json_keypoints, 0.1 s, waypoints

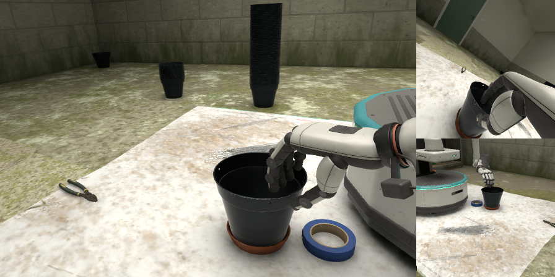R 423 320 184, 39 -17 -90, 82 -38 43, 28, tips 21 42 176, 30 91 178, 6 91 178, -18 92 172, -39 95 155. Camera 355 817 503, 39 -84 -39, -92 -40 -5
{"arm": {"points": [376.2, 340.9, 292.3, 403.2, 329.2, 173.5, 442.5, 310.8, 193.9], "thumb": [21.2, 41.7, 176.4], "index": [30.3, 91.0, 177.9], "middle": [5.8, 91.0, 177.7], "ring": [-17.8, 91.8, 172.4], "little": [-38.8, 94.8, 155.2]}}

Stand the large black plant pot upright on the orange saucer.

{"arm": {"points": [365.8, 345.8, 310.2, 390.9, 334.9, 190.3, 434.7, 314.4, 213.3], "thumb": [21.2, 39.0, 176.4], "index": [30.3, 94.1, 177.5], "middle": [5.8, 94.6, 177.7], "ring": [-17.9, 95.1, 172.4], "little": [-38.8, 98.1, 155.2]}}
